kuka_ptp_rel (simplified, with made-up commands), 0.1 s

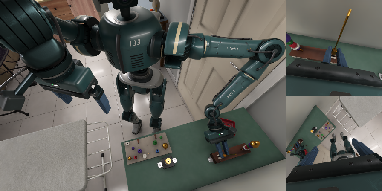R joints 136 5 -104 71 -44 97 -116, 415 25 1321, 0 0 -100, 0 -100 0, 110. L joints 73 99 -127 123 -17 -54 -62, 328 520 920, 67 46 -59, 52 -85 -7, 17. Torso joints 486. Base. Camera 538 243 1609, -52 -22 -82, -29 96 -8

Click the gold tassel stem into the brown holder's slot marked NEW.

L: PTP_REL {A1 -0.11, A2 -0.25, A3 -0.26, A4 -0.17, A5 -0.33, A6 -0.13, A7 0.46}
L: GRIP(0.0)
